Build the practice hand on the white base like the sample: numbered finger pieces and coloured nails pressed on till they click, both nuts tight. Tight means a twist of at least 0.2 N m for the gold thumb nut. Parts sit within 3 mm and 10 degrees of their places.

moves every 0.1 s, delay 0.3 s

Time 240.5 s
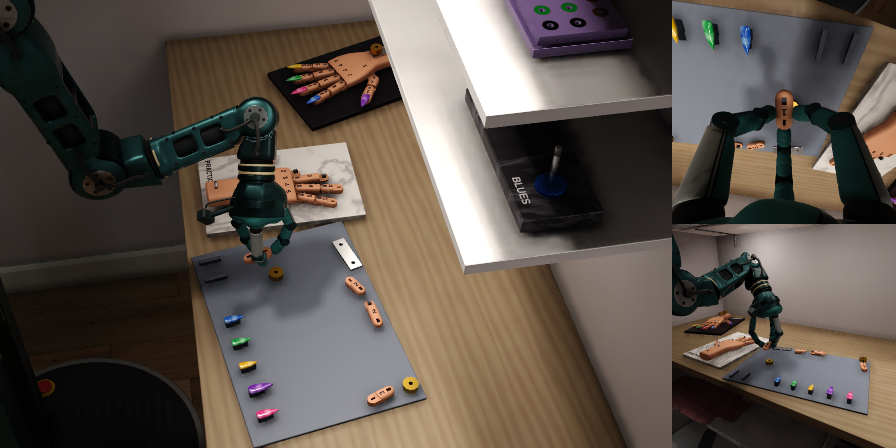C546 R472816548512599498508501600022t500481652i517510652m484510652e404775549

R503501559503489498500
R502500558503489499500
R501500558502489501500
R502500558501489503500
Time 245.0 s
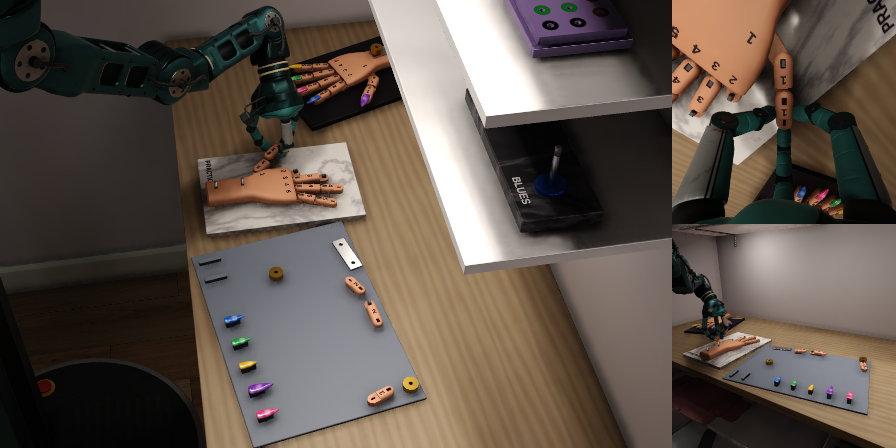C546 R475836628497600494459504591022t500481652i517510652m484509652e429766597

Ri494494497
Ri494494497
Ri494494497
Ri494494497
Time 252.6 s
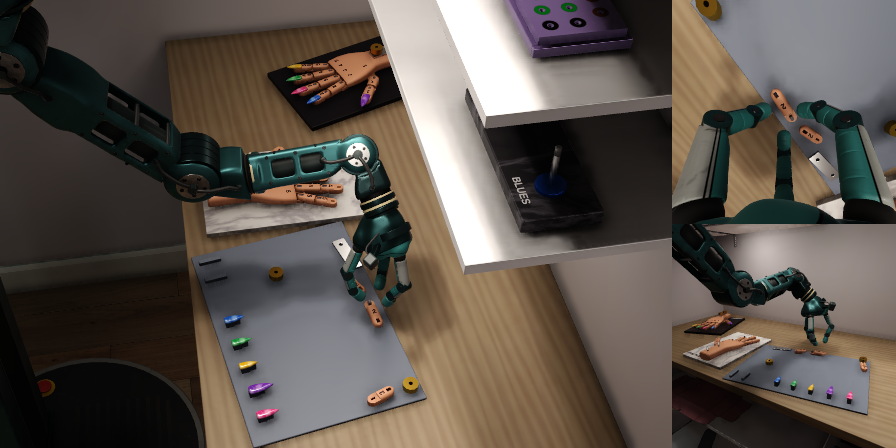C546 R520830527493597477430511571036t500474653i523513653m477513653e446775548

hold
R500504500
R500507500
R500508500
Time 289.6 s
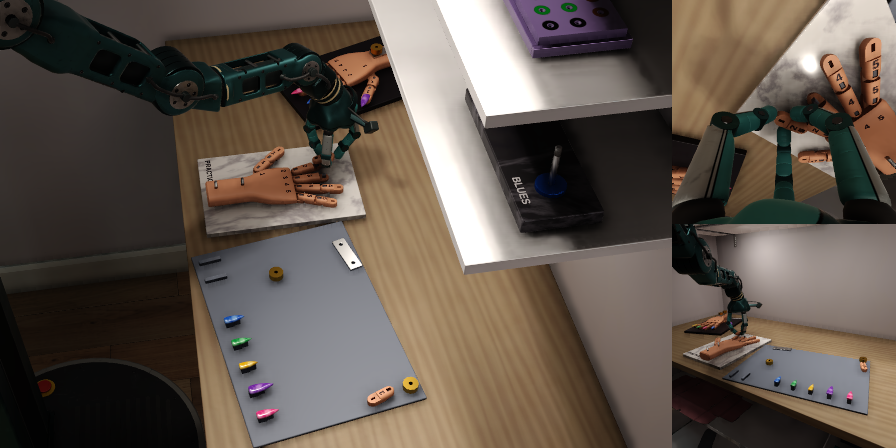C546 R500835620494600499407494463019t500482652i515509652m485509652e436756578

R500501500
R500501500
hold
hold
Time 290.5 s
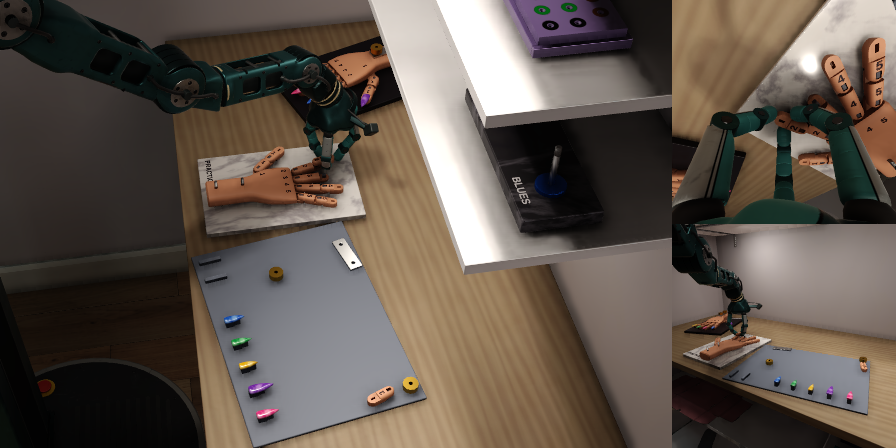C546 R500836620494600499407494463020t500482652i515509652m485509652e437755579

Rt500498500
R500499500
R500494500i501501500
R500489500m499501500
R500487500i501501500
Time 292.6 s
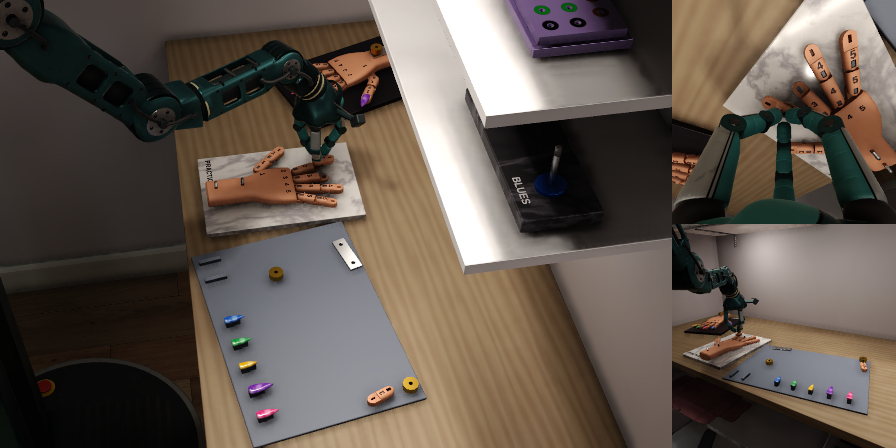C546 R495830618500600500408500460004t500490652i508505653m491505652e426765572

R500502500t500505498i493496496m505497497
R500503500t500505498m506497497
R500505500
R500506500m505497497
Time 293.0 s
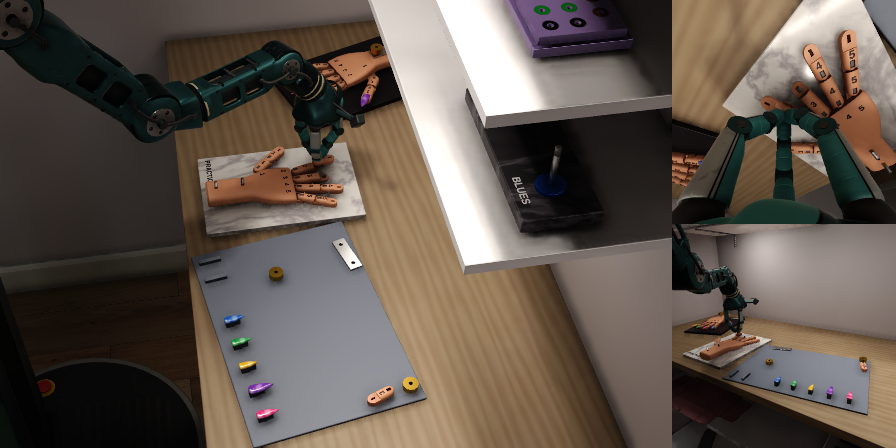C546 R495830618500600500408500460000t500492653i507504654m492504653e426765572

R500504500
hold
hold
R500504500500502500500
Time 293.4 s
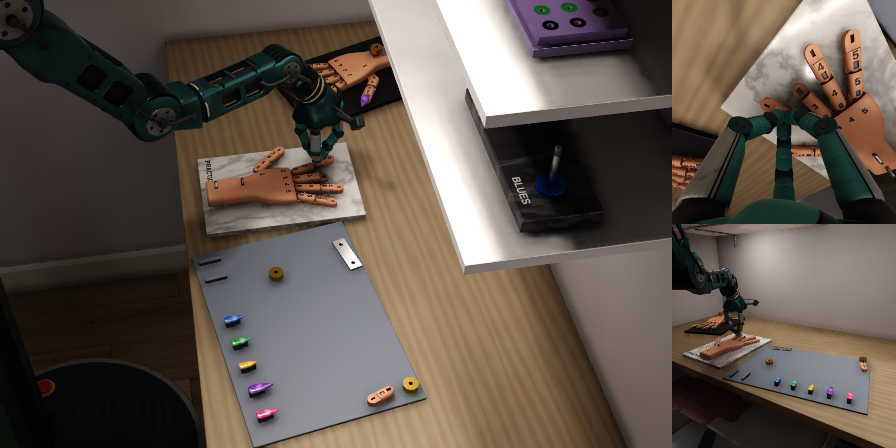C546 R495832618500600500408500460000t500492653i506504653m493504653e427765573

R499507500500504500500
R498509500500504500500
R498511499500503501500
R498514499
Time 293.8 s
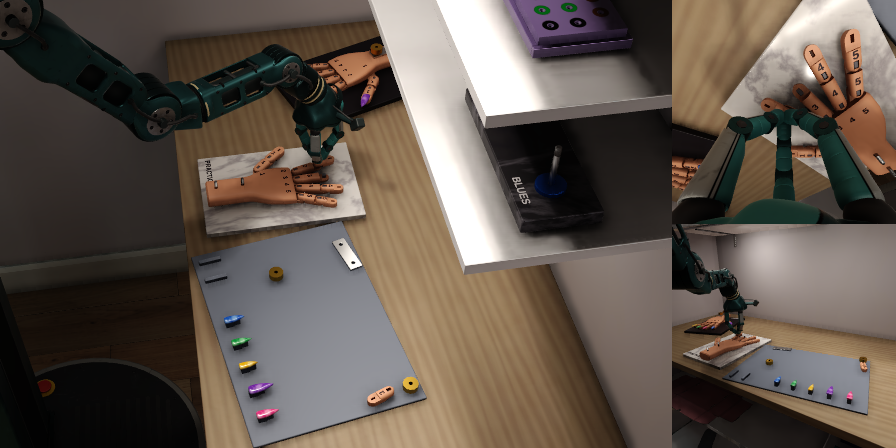C546 R495832618500600500407500463000t500492653i506503653m493504652e427765573

R498515499
R498516498
R497517498t500504498
R497518498
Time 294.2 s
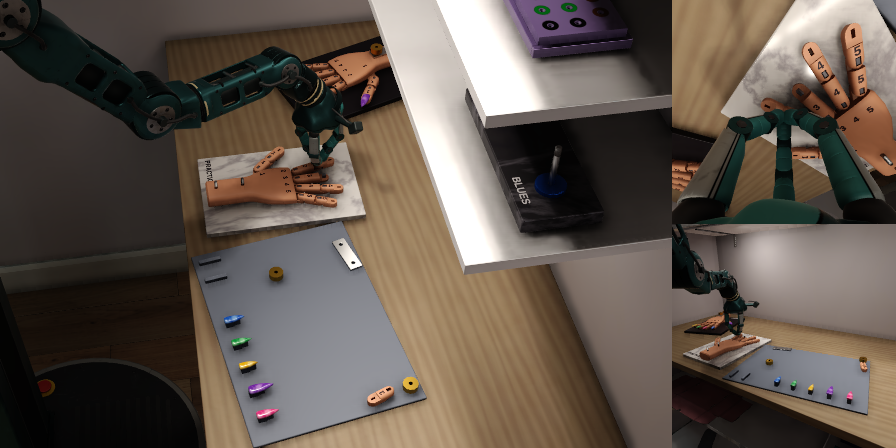C546 R495833618500600501406501465000t500493653i506504653m493504653e427764573

hold
hold
R501502501499500502500
R500500498
R501495491499502500500t500499499i499499498m500500499
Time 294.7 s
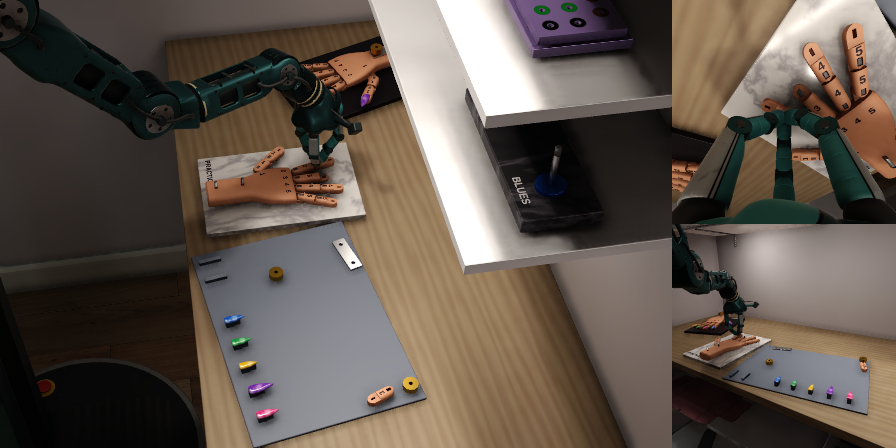C546 R495834618502600501406502465000t500493652i506504653m493504652e427764573

R501489480500505499500t500489500i509505499m491505500
R505490463501510497500t500483500i515509499m485508500
R509496449500515496500t500484500i515509500m486508500
R511500442500517496500
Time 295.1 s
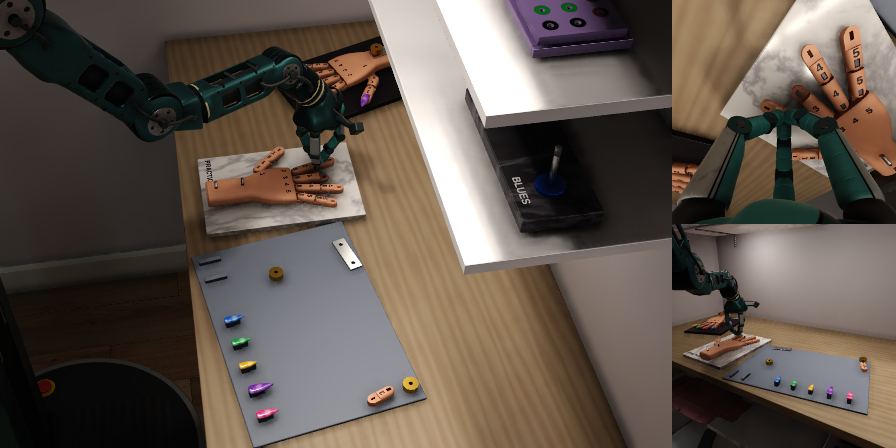C546 R496832616501600500406500467001t500491653i507504653m492504652e425767570

R512500441501517496500
R511501441501517495500
R511500441501518495500
R510500440501518495500
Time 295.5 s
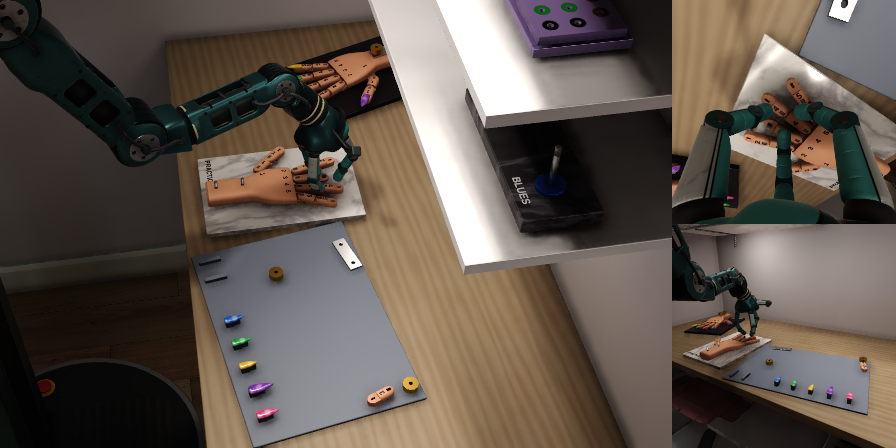C546 R499830594506600500401506489034t500474652i522512652m478512652e419772559

R511500440502517495500
R511501441502517495500
R511501441502517495500
R511500441502517495500
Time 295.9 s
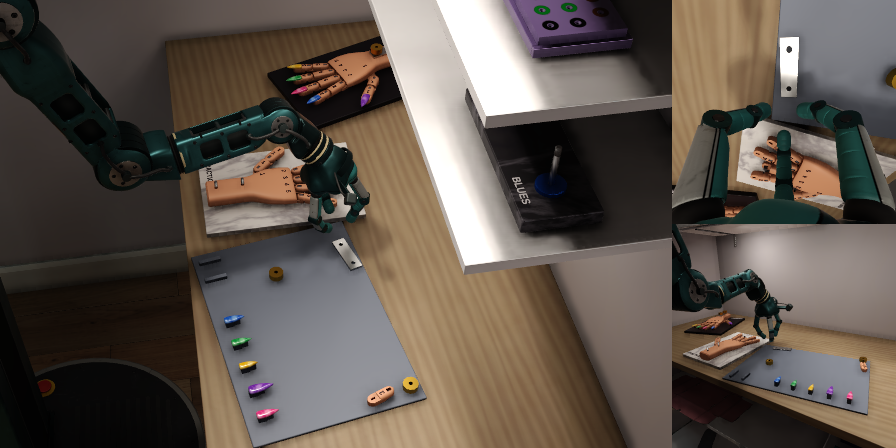C546 R504830568514599500402513516036t500474652i523513652m478513652e415775551

R511500441503517496500
R511500441503517495500
R511500440503517495500
R511500441504517495500
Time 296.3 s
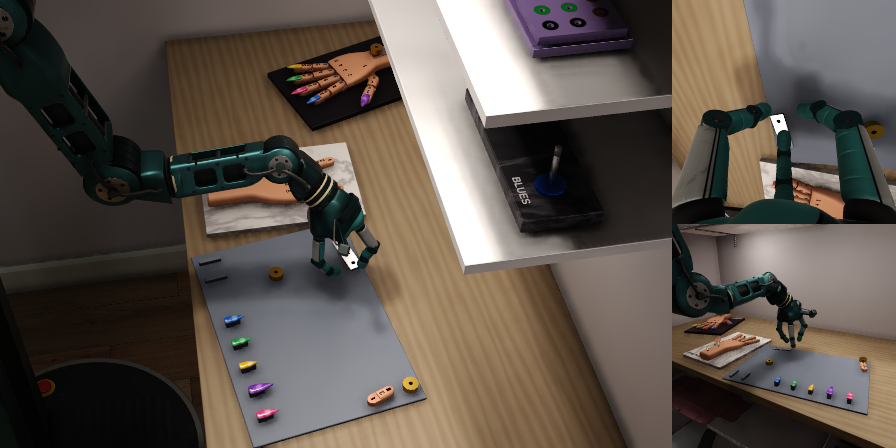C546 R509830542521598500411519541036t500474652i523513652m478513652e416775544

R511500441504517495500
R511500441504517495500
R511500441505516496500
R511500441505516496500
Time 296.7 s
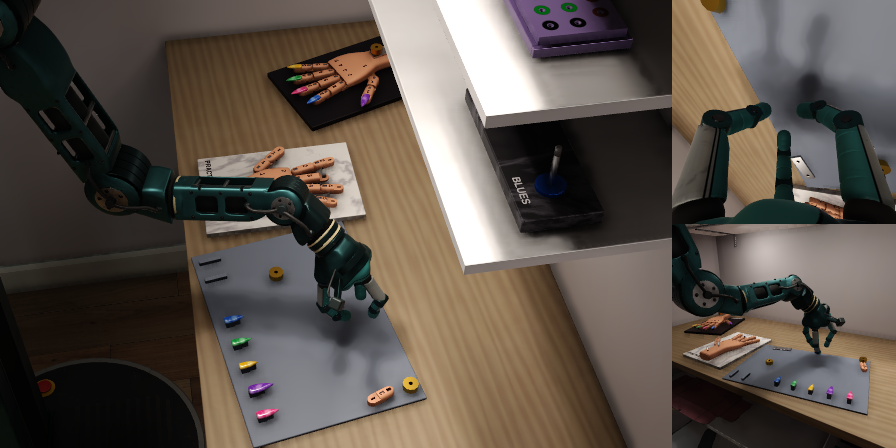C546 R514830515528596500426521563036t500474652i523513652m478513652e420773537

R510500444504516495500
R508500455504513496500
R506499467503509497500
R503499482501505499500
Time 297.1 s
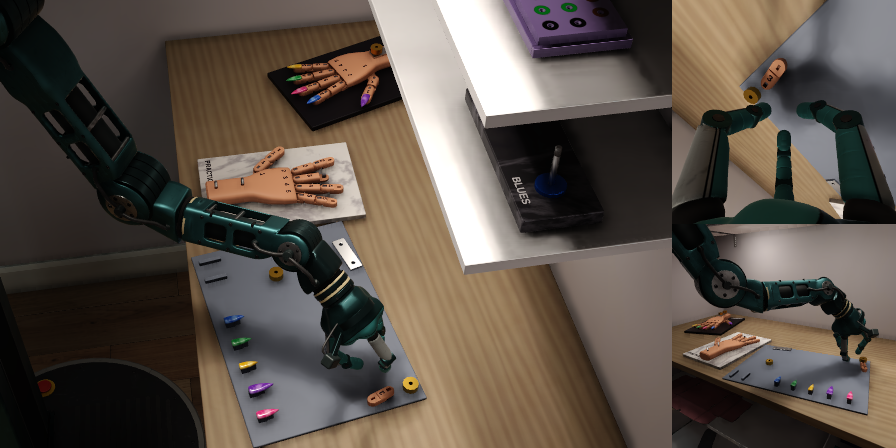C546 R518830489534594500445520581036t500474652i523513652m478513652e429767526

hold
hold
hold
hold
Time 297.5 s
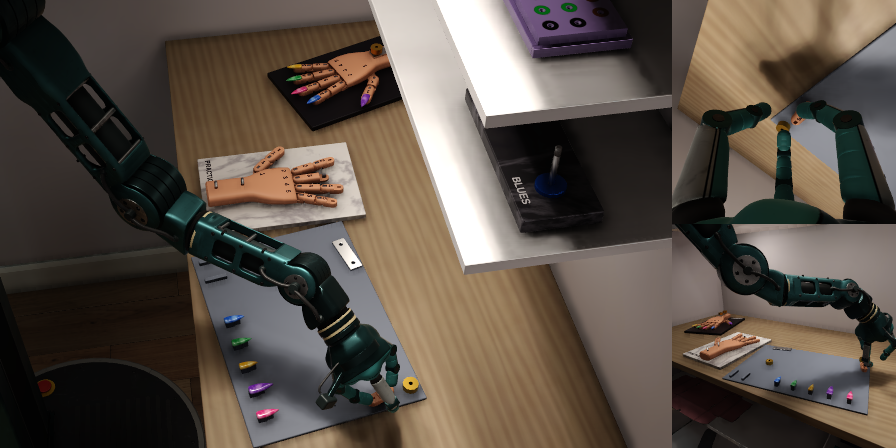C546 R520830477537593500455518588036t500474652i523513652m478513652e433763521

hold
R500503500
R501506500
R501508501
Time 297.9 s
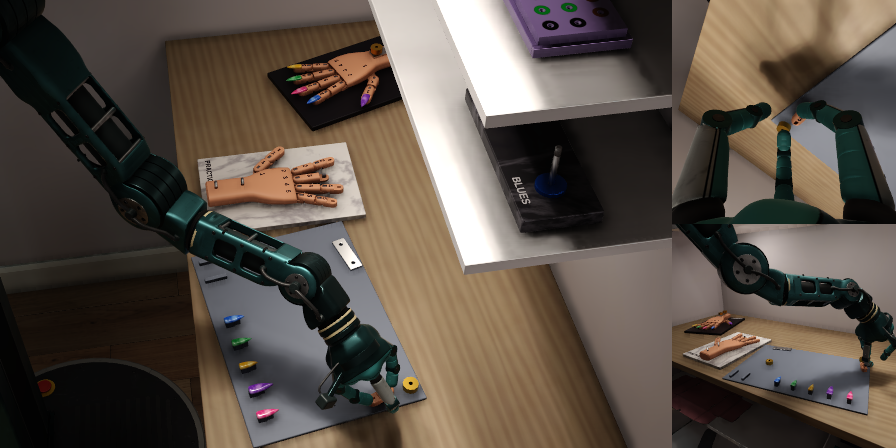C546 R520830477537593499455518588036t500474652i523513652m478513652e433763521

R501507501
R500507500
R500507500
R500508500
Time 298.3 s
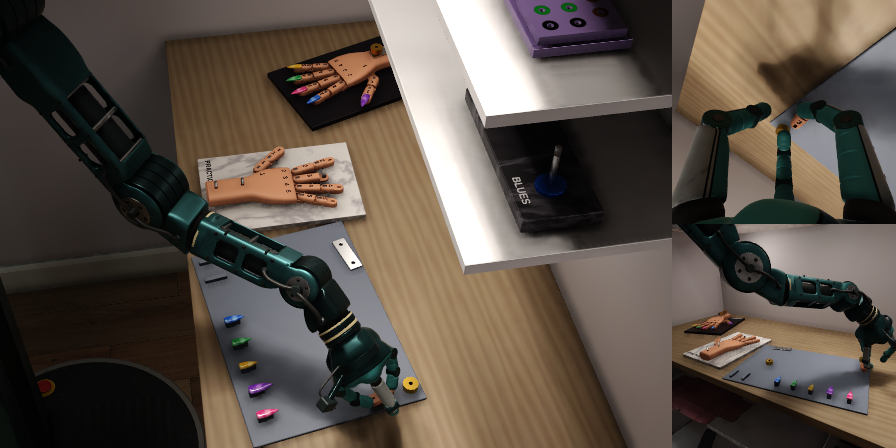C546 R520833477537593499455518588036t500474652i523513652m478513652e435762521

R501507501
R501504503
R502501505
R502500507
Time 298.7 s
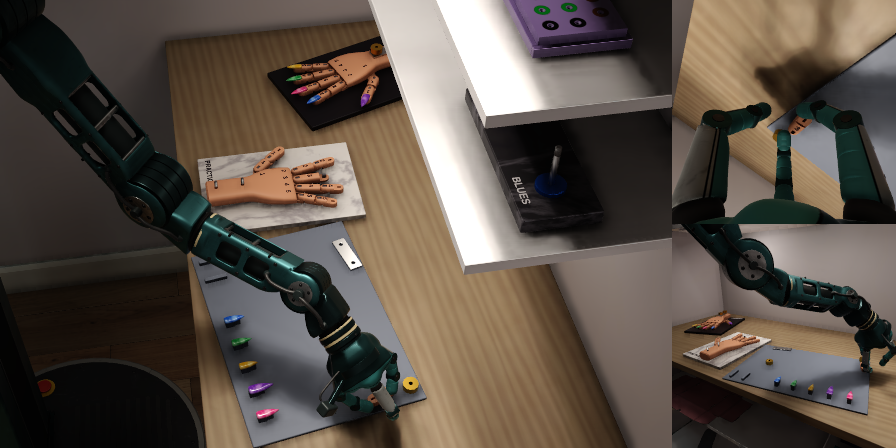C546 R520836477537593499455518588036t500474652i523513652m478513652e436761520

R502500508
R502500507
R502500507
R503500507
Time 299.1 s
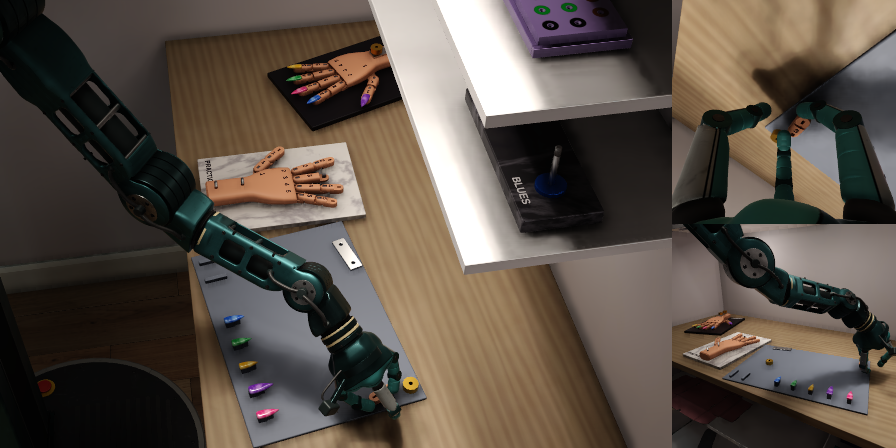C546 R521837479537593499455518588036t500474652i523513652m478513652e437761521

R503499507
R501493504
R500487500
R499484499
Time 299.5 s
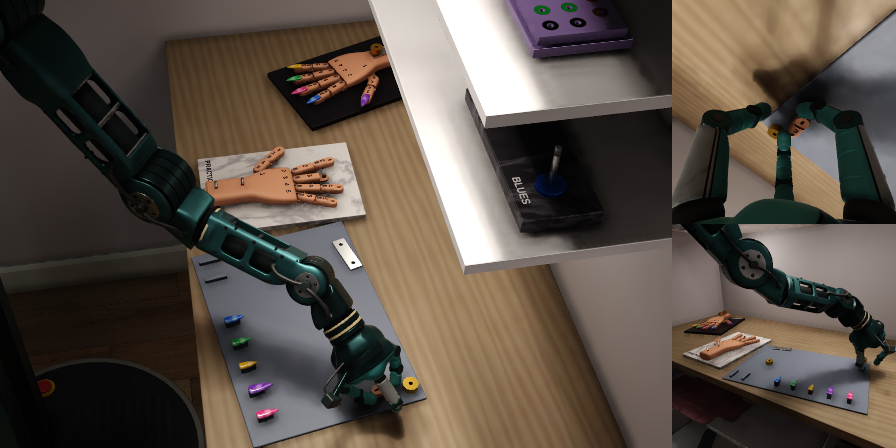C546 R523837483537593499455518588036t500474652i523513652m478513652e437761523

R499485499
R500491499
R500497500
hold
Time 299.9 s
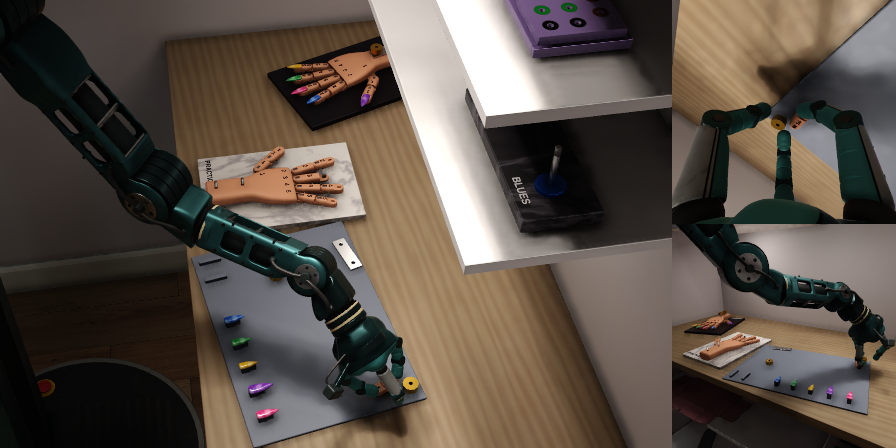C546 R523831483537593499455519588036t500474652i523513652m478513652e434763524

hold
R499497501499497502500
R499493502498493504500
R498494504497487509500
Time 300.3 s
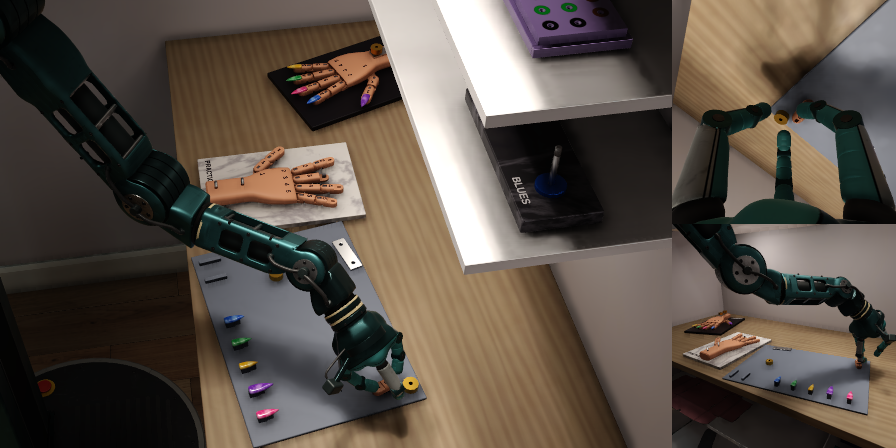C546 R523830483537593499455519588036t500474652i523513652m478513652e434764524

R497498506496481513500
R497500507496478514500
R498500506497478514500
R498499505498482511500
